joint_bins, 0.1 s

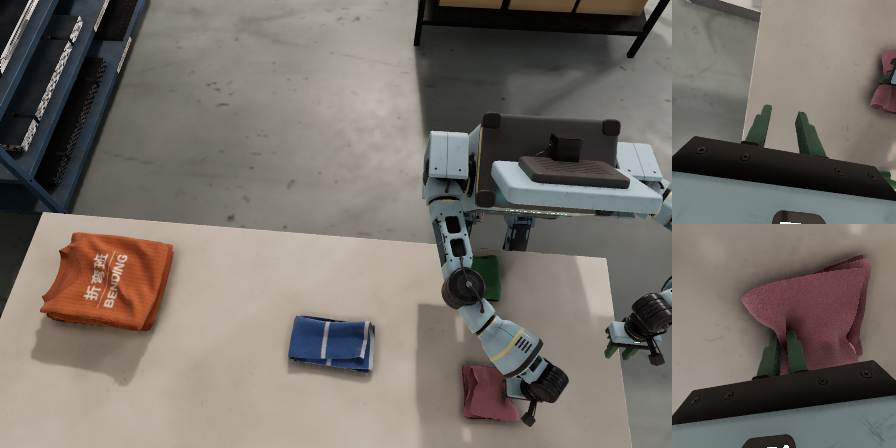R joints 109 -6 -95 45 -100 92 -128, 597 -16 842, -1 -23 -97, 0 -97 23, 11. L joints 127 55 -96 119 84 -82 65, 490 239 977, 25 -2 -97, -1 -100 2, 35. Torso joints 407. Base. Camera 897 -434 2418, -45 -7 -89, -10 99 -3

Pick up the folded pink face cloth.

129 130 129 132 128 128 130 14 128 128 128 128 128 128 128 81 128 128 128 128
